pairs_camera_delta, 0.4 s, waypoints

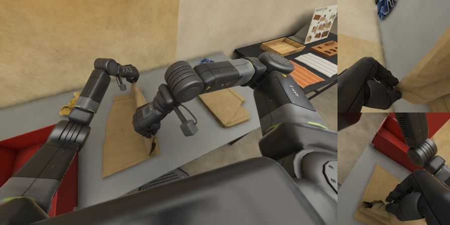R -65 74 394, -1 56 83, -97 21 -15, 0, tips 15 37 125, 22 51 126, 3 52 127, -13 47 122, -28 49 109. L -222 -197 701, -25 18 95, -83 47 -31, 0, tips 15 -38 125, 22 -54 127, 4 -51 127, -12 -47 122, -28 -49 109. Base. Head -14 54. Camera 594, 1 -56 -83

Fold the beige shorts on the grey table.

R: position x=+24 y=-14 z=-4 rotation rx=-0.1 ry=+0.4 rz=+0.6 thumb thumb_x=+6 thumb_y=+45 thumb_z=-26 index index_x=-4 index_y=-25 index_z=-13 middle middle_x=+2 middle_y=-15 middle_z=-8 ring ring_x=+0 ring_y=+0 ring_z=+0 little little_x=+0 little_y=+0 little_z=+0 | L: position x=+17 y=-9 z=+0 rotation rx=-0.1 ry=-1.8 rz=-1.2 thumb thumb_x=+5 thumb_y=-42 thumb_z=-24 index index_x=-4 index_y=+26 index_z=-13 middle middle_x=+1 middle_y=+14 middle_z=-8 ring ring_x=+0 ring_y=+0 ring_z=+0 little little_x=+0 little_y=+0 little_z=+0 | base forward=+0 left=+0 turn_left=+0.0
